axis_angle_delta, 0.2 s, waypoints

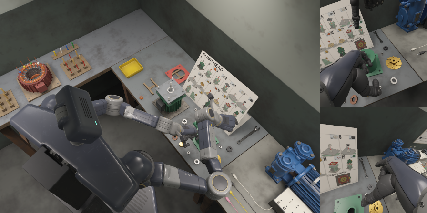R 577 -345 232, 26 11 -96, 53 -85 4, 72, tips 15 -12 123, 15 106 124, 6 43 75, -10 40 66, -21 39 59. L 433 -256 132, -13 -37 -92, -95 31 1, 25, tips 16 -19 106, 16 -74 108, 6 -44 74, -10 -40 66, -21 -39 60. Base. Camera -111 -495 1466, 40 33 -86, 59 -81 -3

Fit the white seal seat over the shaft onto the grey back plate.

right position: 0.0 0.1 0.0; rotation: 0.17 0.69 0.71 0.5; gripper: 7.1; thumb: 0.1 0.0 -0.1; index: 0.0 0.0 0.0; middle: 0.0 0.0 0.0; ring: 0.0 0.0 -0.1; little: 0.0 0.1 0.0
left position: -3.1 -6.0 -8.0; rotation: -0.97 -0.22 0.10 0.8; gripper: 2.5; thumb: 0.1 0.0 0.1; index: 0.0 0.0 0.0; middle: 0.0 0.0 0.0; ring: 0.0 0.0 0.0; little: 0.1 0.0 0.0
base: 0.0 0.0 0.0
